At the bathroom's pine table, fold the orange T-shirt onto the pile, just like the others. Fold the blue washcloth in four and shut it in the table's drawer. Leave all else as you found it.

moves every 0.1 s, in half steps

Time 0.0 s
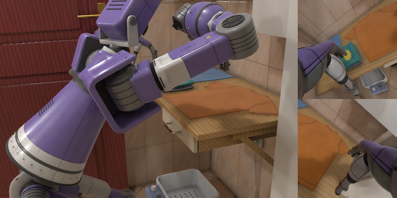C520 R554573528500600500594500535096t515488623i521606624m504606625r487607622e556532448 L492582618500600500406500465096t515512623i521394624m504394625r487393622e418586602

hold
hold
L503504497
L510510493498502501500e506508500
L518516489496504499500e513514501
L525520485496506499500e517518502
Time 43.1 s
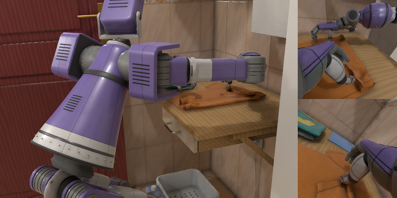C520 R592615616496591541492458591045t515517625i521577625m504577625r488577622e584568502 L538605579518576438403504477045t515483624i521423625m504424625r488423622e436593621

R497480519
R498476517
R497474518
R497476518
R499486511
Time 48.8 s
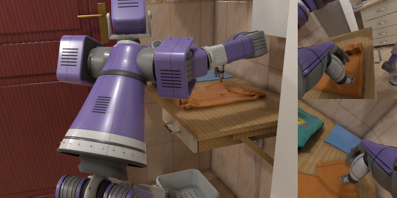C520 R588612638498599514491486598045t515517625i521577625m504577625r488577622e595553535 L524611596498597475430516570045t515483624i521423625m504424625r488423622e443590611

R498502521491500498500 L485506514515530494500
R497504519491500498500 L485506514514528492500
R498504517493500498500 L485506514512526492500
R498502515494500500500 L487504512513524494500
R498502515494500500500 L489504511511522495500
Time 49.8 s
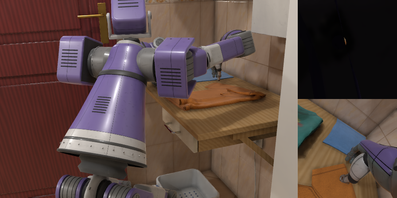C520 R587613646499600503490497599045t515517625i521577625m504577625r488577622e588554547 L519613603502600495465506593045t515483624i521423625m504424625r488423622e446587611

hold
hold
R499502502t500498500i500502500m500502500r500502500 L500504500
R495506504498502499500t500496500i500504500m500504500r500504500 L500508500
R491510505496502499500 L502512499e496500501
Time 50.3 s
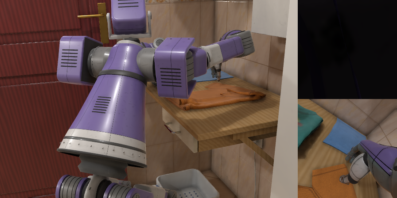C520 R586614646500600502491498600050t515514625i521579625m504579625r488580622e588555548 L519614603502600495465505594045t515483624i521423625m504424625r488423622e446588611

R488512503496500499500 L502514499
R487514504496500499500 L500514500
R487514504496500499500 L500514500
R492516502 L500516500
R498518501 L500516500
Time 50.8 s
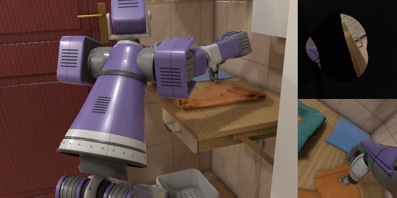C520 R584618647500600498491502600053t515513625i521581625m504581625r488581622e586556551 L519618603502600495465505594045t515483624i521423625m504424625r488423622e445589611

R500516500 L500512500
R500512500e497498505 L500508500
L500506500
R501500502
hold
hold
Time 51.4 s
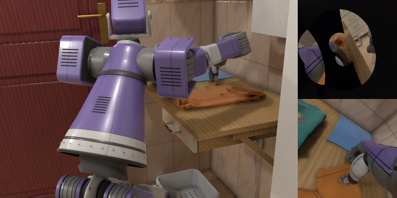C520 R584620647500600499491501600053t515513625i521581625m504581625r488581622e585556551 L519620603502600495465505594045t515483624i521423625m504424625r488423622e445590611

hold
R499502498 L500502500
R500504500 L502504499
R500506500 L502506499
R500506500 L500506500
R500506500 L499506498
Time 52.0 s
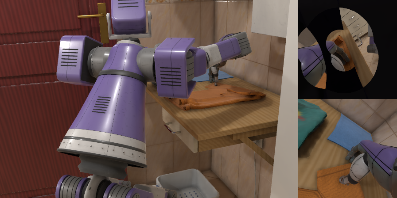C520 R584621647500600499491501600053t514513624i521581625m504581625r488581622e585556551 L519621602502600495465505594045t514483624i521423625m504424625r488423622e445590610

R500506500 L499508498
R500508500 L500506500t501500500
Rt501500500
Lt501499500
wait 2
Rt501503500i500499500m500499500r500496500 Lt501498500i500501500r500504500
R501508496t501510499i499494500m500497500r500494500 L499506498t501493499i500504499m500502499r500506500
Rt502520497i499489499m500494499 L501506496t502485498i500508499m500504499
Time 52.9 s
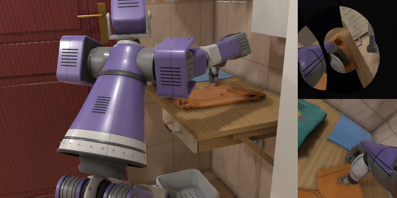C520 R584621647500600499491501600051t515514624i521580625m504580625r488578622e585557551 L519621602502600496465505594044t514483624i521425625m504424625r488426622e445590610

R500508494t503531493i499482497m500491498r500496500 Lt503473494i499514497m500508498
R500508494t503532491i500481496m500489498r500495500 L503504495t502475494i499513498m500508499r500502500
R502506493t501519494m500490498r500493500 L503504495t502477492i499514496m500509498r500504500
Rt500504500i500494500m500493500r500492500 Lt501489496i500509498m500508499r500507500
R501504496t499493504i500500501m500496501r500492500 L501504498t500498500i500505499m500505500r500507500
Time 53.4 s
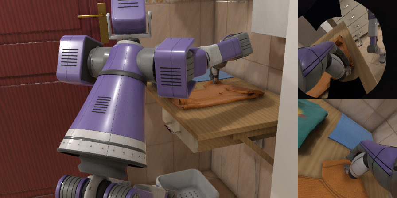C520 R584622645500600499491501600002t517546617i521560622m504566623r488569622e586557550 L520622601502600495465505594003t517456618i520439623m504436623r488433622e445591610

R500504494t499492504m500499501r500495500 L501504498t499503502i500503500m500502501r500505500
R502506493t499489504i500504501m500502501r499500500 L501504496t499505503i500502501r500504500
R502508493t499487504i500506502m500502502r500503500 L501504496t499505502m500500501
R500508494t499486503i500507502m500503501 L501506498t499507503i501498502m500498502r499500500
R500508494t499490503i500503502m500500501r501500500 L503506497t499508503i501494502m500496502r500499500
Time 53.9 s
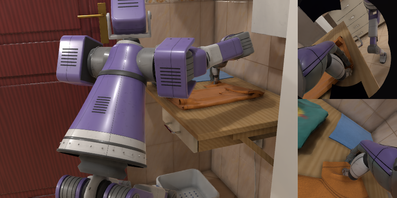C520 R584621644500600499491501600016t516534622i521564624m504567625r487567622e587556549 L520622600502600495465505594007t515462622i520442623m504439624r488439622e445591610

R502510493t499492503m500499501r500499500 L503506495t500502501i501496501m500498501r500502500
R502510493t499498502i501498501m500496501r500496500 Lt500495499i500501500m500500501
R502512493t500507498i500495498m500498499r500495500 L501506498t501488496i500506498m500503499
R502510491t502520493i500487496m500494497r500494500 L501506496t502480493i499510497m500505499
Rt503528488i499483494m500491496r500495500 L501506498t503477490i499513496m500507498r500501500
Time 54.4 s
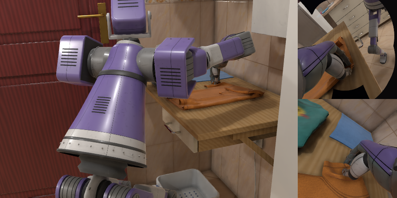C520 R584622643500600499491501600008t516539622i521560624m504563624r488562622e588556547 L520621599502600495465505594003t515459621i521442623m504439624r488440622e446591610

R501506496t503524489i499486495 L501504498t503477489i499513495m500506498
R501504496 L501504498t503476489i500514495m500506498r500502500
R502506493t503518491i500487495m501497499r500498500 L503506495t504476488i500515494m501507497r500502500
Ri500486495m501496499 Lr500502500
R502508493t503518491r500498500 L501504496t503475487i498516494r500502500
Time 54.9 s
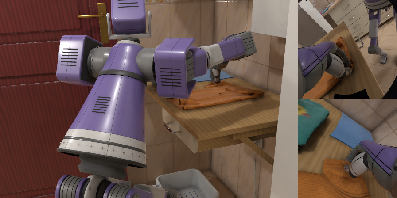C520 R584622642500600499491501600000t516548619i521558624m504557623r488558622e589555546 L521621598502600495465506594002t516458622i522442624m505441624r488443622e446591610

R500508494i499485495m500495499r500498500 L501504496i498516494
R500508494t503518491i498484494 L501506496
Rm500494498r500498500 Lm500508497r500501500
Rt503518491i498483494m500493498 L502506499
Ri500482493r500498500 Lt504474487
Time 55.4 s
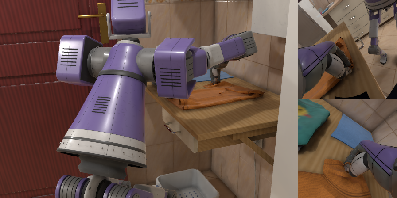C520 R584621641500600499491501600000t515549620i520558624m504557624r488555622e589555546 L521621597502600495465506594002t515458622i520442624m505441624r488444622e446592610

Rt504519490 Li500517493
Ri499482492m501493497r500498500 Lr500501500
Rt503520489i497482492m501493497 Lm500508497
hold
hold
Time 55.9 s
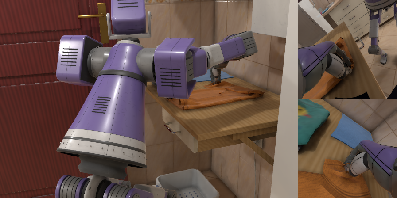C520 R584621641500600500491500600000t515549620i520558625m504556624r488553622e589555545 L521621597502600495465506594001t516458622i522442624m504442624r488445622e446592610

Ri500481492 Lt503473487
hold
R503506497501500498500 L500502500502500501500
R503498495505502496500 L500498500505500503500t503473486m500509497r500501500
R505490495509502495500 L501492498507500502500i497518493
R505480496513502496500 L501488496509500502500
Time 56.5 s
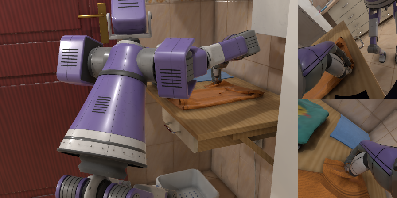C520 R585620640503600504492496600000t515549620i520558625m504556624r488553622e591554543 L521620597501600498465502594000t516457622i521441625m504443625r488446622e446591610

R504472493515502494500 L502486493509500504500t503473486m501509496r500501500
R505466486515504494500 L502488493510500506500i500519492
R507462479516504491500 L504488491512500505500t504473486
R508460475516504491500e520486453 L504488491511500503500r500501500
R509458473518506489500e522496450 L505488488513500503500
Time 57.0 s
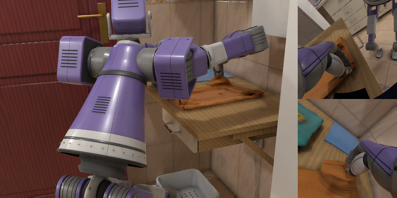C520 R587610636510598519494482598000t515549620i520558625m504556624r488553622e595549533 L522617595497600508465491593000t516457623i521442625m504443624r488447622e448587611

R511456472518506489500 L505490488514500505500i499519492
R511458466518506491500 L505492488512500505500
R514466459518506491500 L503494489512500505500
R516470454516506491500 L503494489514500505500t503472486i498519492
R516470452517506493500 L505496488514500505500
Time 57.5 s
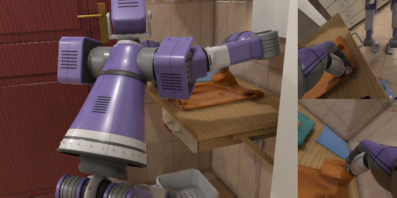C520 R590600626520592534498466594000t515549620i520558625m504556624r488553622e600551517 L523615593493598521465478591000t516457623i520442625m504443624r488447622e451584611

R516476452515506494500 L506498490512500505500
R514482455512504497500 L504498491510500506500t504472485i500520492m500509496
R515488458508502498500 L502498491510500506500
R514492461506500500500 L502498491509500504500r500501500e509478504
R513496463506500500500 L504498493509500502500e505472505
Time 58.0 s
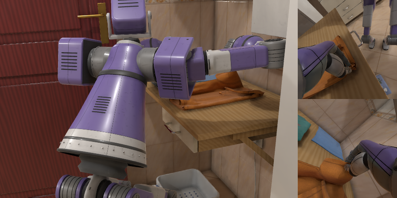C520 R594596615523588542499457590000t515549620i520558625m504556624r488553622e602556502 L523614591489595530467468589000t515457623i518442625m503444624r488448622e455580611

R512498468 L503498495507500502500
R507498479502500499500 L501498496505500503500t504471485e505484503
R502500491502500499500 Le502490501
R499500498 L500500500500500500500
hold
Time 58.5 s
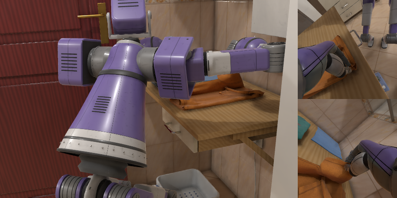C520 R595595611524587544499455589000t515549620i520558625m504556624r488553622e602558496 L524614590488594532467465588000t515457623i518442625m503444624r488448622e456576612

hold
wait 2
R504504493 L499500498502500501500
R507508481502500501500 L501502496
R510512475503500503500r500499500 L503502495504500501500
R510512470503498503500 L503502495507500502500
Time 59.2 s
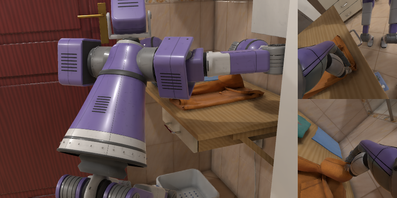C520 R596597610523587544499455589000t515549620i520558625m504556624r488553622e602559493 L524614590487593534467464587000t515458623i518442625m503444624r488448622e456576612

R499500498500500500500 L499498498498500501500
hold
L501500502498500499500
R502500499 L502500499
hold
hold
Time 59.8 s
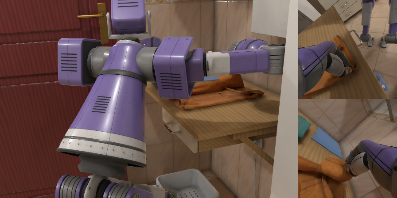C520 R596596610524587544499455589000t515549620i520558625m504556624r488552622e602559493 L524614590488593533467464588000t515458623i518442625m503444624r488448622e456577612

hold
R500500500
R499500502 L500500500 B500501499
R498500507500498500500 L499500502500498500500 B499501497
R497502511500496500500 L500500506500496500500 B499502494
R494500514500496500500 L498500507500496500500 B499503491
R493500519500496500500 L494500508500496500500 B498505489
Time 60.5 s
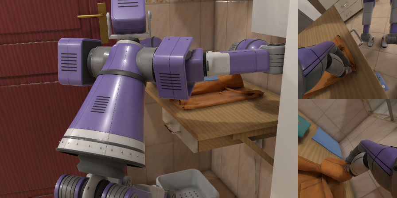C520 R596597610523587544499455589000t515549620i520558625m504556624r488552622e601558493 L524614590488593533467464587000t515458623i518442625m503444624r488448622e456577612

R490498524500494500500 L492500510500494500500 B497506487
R489500526500494500500 L493500512500494500500 B497506485
R486500531500494500500 L494500514500494500500 B497507483
R487500535500494500500 L494500514500492500500 B497507482
R485498537502492499500 L490500515500490500500 B497508480
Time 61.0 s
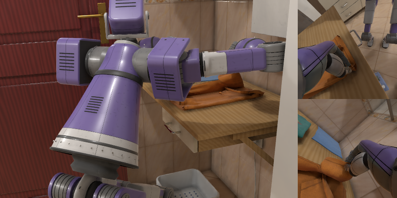C520 R596597610523587544499455589000t515549620i520558625m504556624r488552622e597556494 L524614590488594533467465588000t515458623i518442625m503444624r488448622e456577613

R483498538502490499500 L490500517500492500500 B496508479
R484500540500490500500 L490500517500492500500 B496509478
R482500540500490500500 L490500517500490500500 B496509477
R483500542500492500500 L489500520500490500500 B496510476
R483500544500490500500e496486545 L489500520500490500500 B496510476
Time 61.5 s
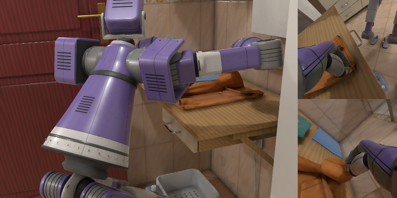C520 R596597610523587544499455589000t515549620i520558625m504556624r488552622e592554493 L524614590487594533467465587000t515458623i518442625m503444624r488448622e457577616

R483500544500490500500e496484547 L489500520500490500500 B496510475
R481498543502490499500e496486545 L491500519500490500500 B496509475
R482500540502490499500e495486543 L491500519500490500500 B496509476
R484500540500492500500e495488543 L490500517502490499500 B496509478
R486500539500492500500e495490543 L490500517502492499500 B496509478
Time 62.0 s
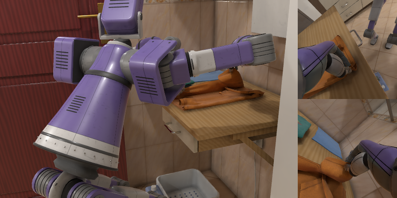C520 R596597610523586545499454589000t515549620i520558625m504556624r488552622e586550494 L524614590487593533467464587000t515458623i518442625m503444624r488448622e457577618

R483500538500492500500e495490541 L490500517500492500500 B496508478
R487498535500492500500e495490533 L492500515500492500500 B496508480
R488500530500492500500e495490533 L494500514500492500500 B497507482
R489500528500494500500 L494500514500494500500 B497506484
R490500525500494500500 L495500512500494500500 B498506486
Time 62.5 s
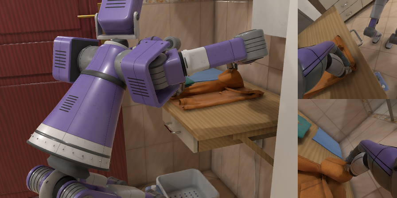C520 R596596610523587544499455589000t515549620i520558625m504556624r488552622e580547495 L524614590488593533467464587000t515458623i518442625m503444624r488448622e458577620

R491500521 L496500507 B498505488
R493498519502496499500 L496500507500496500500 B498504490
R494500514 L496500507 B498503492
R498500509500498500500 L497500505500498500500 B499502494
hold
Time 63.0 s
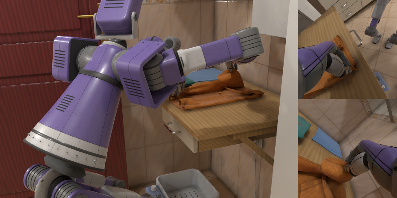C520 R596596610523586545499454589000t515549620i520558625m504556624r488552622e577545496 L524614590488593533467464588000t515458623i518442625m503444624r488448622e458577621

R501500502
hold
hold
R502504491 L499500498
R506508484499500502500 L501500498502500501500
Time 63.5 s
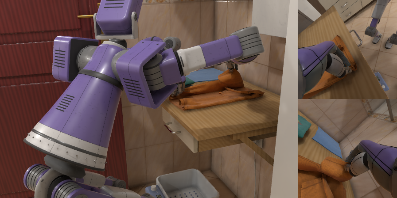C520 R596597609523587544499455589000t515549620i520558625m504556624r488552622e577545496 L524614590488593533467464588000t515458623i518442625m503444624r488448622e459577621

R510510476 L503502495505500503500
R511510472499498502500 L502502493507500502500
R512514468497498503500 L502502493507500502500
R512516468 L504502493507500502500
R510524470497500503500 L504502491507500502500
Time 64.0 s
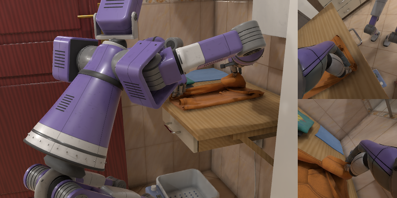C520 R599601601520588543499456590000t515549620i520558625m504556624r488552622e576541492 L524615588486591539468459585000t515458623i518442625m503444624r488448622e461576620

R512532470495500504500 L504502491507500502500
R511530474497498503500 L502502493507500502500
R511532472497498503500 L502502493507500504500
R510532475495498504500e501502496 L503504489507500502500
R508532477495498504500 L505508488504500501500
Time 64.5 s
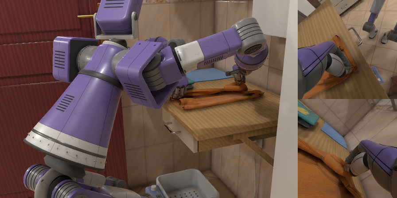C520 R601609594517590540499460591000t515549620i520558625m504556624r488552622e575539491 L525615586484588545469453582000t515458623i518442625m503444624r488448622e465575618

R507532479495500504500 L505510488502500501500
R506528484495500504500 L505512488502500501500
R505524486497498503500 L503510489504500501500
R503520489497498503500 L502506491
R502512493 L503504495
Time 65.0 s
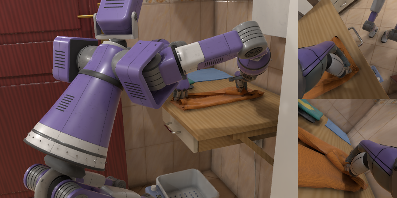C520 R602616590514592537499463593000t515549620i520558625m504556624r488552622e576542491 L526618583483587547470450581000t515458623i518442625m503444624r488448622e467576617

hold
L500500500
R500500500
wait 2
R498492507
R495482514502500499500
R493474521504502499500
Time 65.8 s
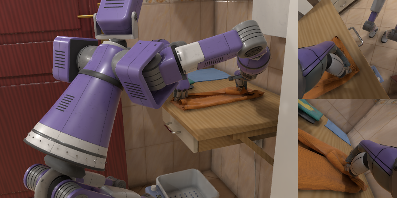C520 R602614591514592537499462593000t515549620i520558625m504556624r488552622e576541491 L526618583483587547470450581000t515458623i518442625m503444624r488448622e468576617

R492470523504502499500 L500500500501500502500
R490466525503502497500
R490462530503500497500
R487464535503500497500
R486466541505502496500
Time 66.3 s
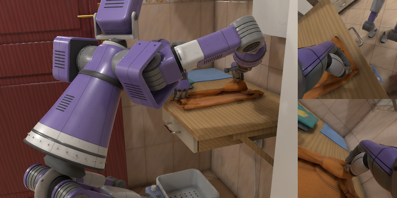C520 R600605599516590540499459591000t515549620i520558625m504556624r488552622e575538494 L526618583482587547470450581000t515458623i518442625m503444624r488448622e468576616

R485472544505502496500
R486478545505502496500
R484482546505502496500
R484486546
R486492541504500499500
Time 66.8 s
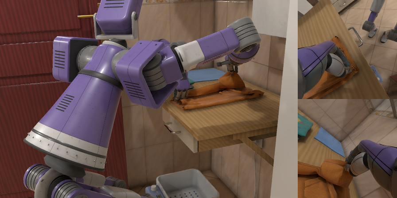C520 R596600611519588543500456590000t515549620i520558625m504556624r488552622e574539501 L526618583482587547470450581000t515458623i518442625m503444624r488448622e468576617

R486498539506500498500
R490506532506500498500
R492506525
R496506509504500501500
R502506491
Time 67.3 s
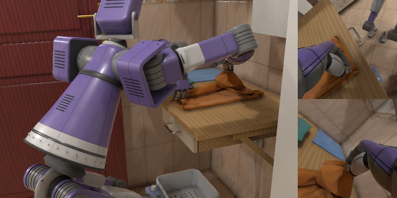C520 R593600618520586546499453588000t515549620i520558625m504556624r488552622e575545505 L526618583482587547470450581000t515458623i518442625m503444624r488448622e468576617

R510512476503500503500
R511512472505498503500
R510516470505498503500
R512516468503498503500
R512522468502498506500
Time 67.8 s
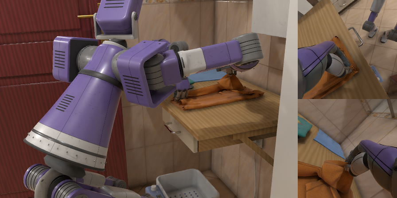C520 R596604611517585549499450587000t515549620i520558625m504556624r488552622e577551497 L526618583482587547470450581000t515458623i518442625m503444624r488448622e468576617

R514526467501498504500
R510528470499496504500
R510526470499496504500
R510524475499498504500
R508528477499498504500
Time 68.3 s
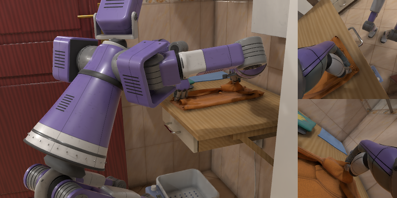C520 R598610603513586550499450586000t515549620i520558625m504556624r488552622e578553492 L526618583482587547470450581000t515458623i518442625m503444624r488448622e468576617

R506524484499498504500
R505520488499498504500
R504510493
hold
hold
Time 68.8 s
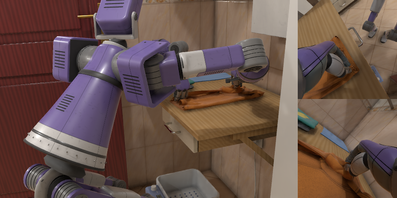C520 R599614600510586550499450587000t515549620i520558625m504556624r488552622e579554491 L526618583482587547470450581000t515458623i518442625m503444624r488448622e468576617

hold
R496502501493500498500t504518491i500482493r500501500 L500502500493500496500t504473486m501507497
R495504504487502497500t502506497i500489496m500497498r500504500 L500504500486500494500t502485494i502512496m501503499r500497500
R493502504484502496500t500491502i500499499m500502500r500507500 L500504500481500493500t501502499i502502499m501497500r500492500
R494500502483500498500t499486504i499502500m500503501r500507500 L499502498481500493500t500507501i502499500m501497501
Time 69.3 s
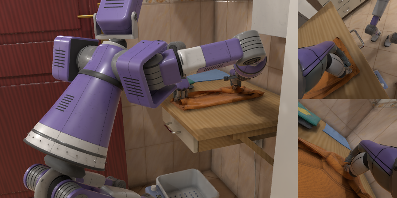C520 R598615600512590542499458591000t515545621i521558625m504557624r488557622e577549495 L526618583486592538468460586002t516460623i520442625m504443624r488444622e465578618

R494500502481500497500t500480504i500507500m500508501r500508500 L501500496479500493500t499513501i501494500m500492501r500492500
R493500504481500497500t500487503i500505501m500505501r500504500e479450543 L501500498479500491500t499509501i501496500m500496501r500497500
R490502503482500497500t500491501i500507500m500507500r500506500e485470529 L502500499481500493500t500510500i500493500m500493500r500493500
R492500502485500498500i500503500m500504500e490482517 L501500498484500494500t500504500i500496500m500496500r500495500
R495500504487500497500t500501500i501500500m501500500r500501500e492488517 L501500498486500494500t501500500i500499500m500499500r500498500
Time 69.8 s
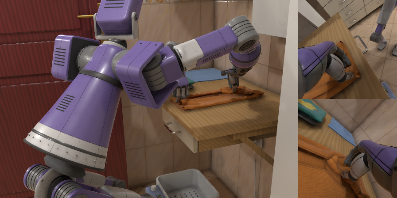C520 R597615601514595528498472596022t515528624i521565625m504566625r488565622e574539503 L527619581492597522466477591023t515473624i521435625m504434625r488434622e460583619

R493502504485500498500t500497500i500503500m500503500r500504500e491488519 L499500498484498494500t500502500i500496500m500497500r500496500
R491502505481500497500t501500500i500501500m500500501r500501500e490490525 L501500498479500493500t500500501i500499500m499500500r500499500
R491500505479498498500t500494500i500506500m500506500r500506500e487486527 L502498499477500492500t500506500i500494500m500494500r500494500
R491500505476498496500t500498500i500502500m500502500r500501500e484484531 L502498499476500490500t500501500i500499500m500499500r500499500
R491500505478500496500t500494500i500505500m500505500r500505500e484486531 L501498498476500490500t500505500i500495500m500495500r500495500
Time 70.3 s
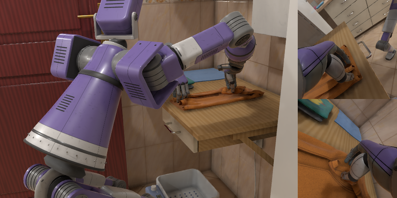C520 R594616601516598510496490599029t515525625i521569625m504569625r488569622e571536509 L528618580499600502465498594029t515475624i521431625m504431625r487431622e455588620

R491498507478500496500t500499500i500502500m500502500r500502500e482488534 L501498498475500490500t500501500i500499500m500499500r500499500
R495500497480500495500t500495500i500505500m500505500r500505500e486490525 L503498495479500491500t500505500i500495500m500495500r500495500
R501498489484500496500t500500499i499500500m500500499r500500499 L506498490486500494500t501500500i499500500m500499500r500500499
R505498480485500498500t500496500i500503500m500503500r500503500 L506500486489500497500t500504500i500497500m500496500r500496500
R507496479485498498500t500499500i500500501m499500500r500501500 L506498486489500497500t500501500i500501500m500501500r500500499
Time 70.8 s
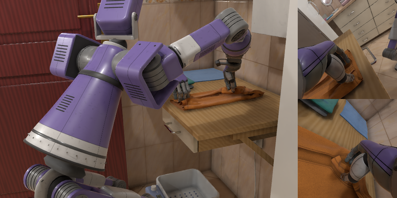C520 R594616598519598494496507600037t515521624i521573625m504573625r488573622e568533514 L529618577505599486465515593037t515479625i521427625m504427625r487426622e452593619

R507498481487498497500t500497500i500503500m500503500r500503500 L506498486488500495500t500503500i500497500m500497500r500497500
R507498479486500495500t500499500i500501500m500501500r500501500 L506500486488500495500t500500499i500499500m500501500r500501500
R506498478484500496500t500498500i500502499m500502500r500502500 L506500486489500497500t500502500i500497500m500497500r500497500
R507498479485500498500i500501500 L506498486489500497500r500498500
R508500477489500497500i500501500e506502490 L508498483493500496500m500498500
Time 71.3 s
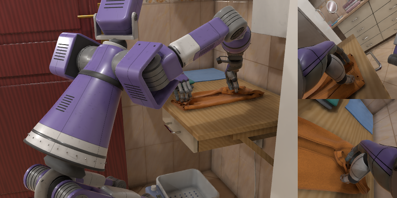C520 R596615592521596482496519598042t515519624i521575625m504575625r488576622e567532515 L531617573509597476466525591042t515482624i521425625m504424625r487424621e452596617

R511500474493500496500e511504478 L509500481
R512500470495500497500e513506473 L510500476
R512500470495500497500e513506472 L512500476
R513498472495498497500e515510471 L512498476
R513500472495498497500e514512469 L512498476
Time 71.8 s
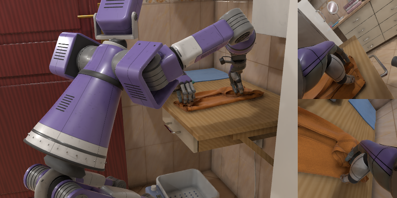C520 R600615584525594478496524597042t515518624i521576625m504575625r488576622e570533508 L534617567509597476466526591043t515482625i521424625m504424625r487424621e455597615

R508494475497500497500e511506472 L509492479502500501500
R498482484498500494500e506498476 L506482486509500504500
R489472491498498494500e503494474 L506474490514500505500
R488472493498498494500e504498478 L503472489514500506500
R490472492500498494500e504498478 L503472489514500506500
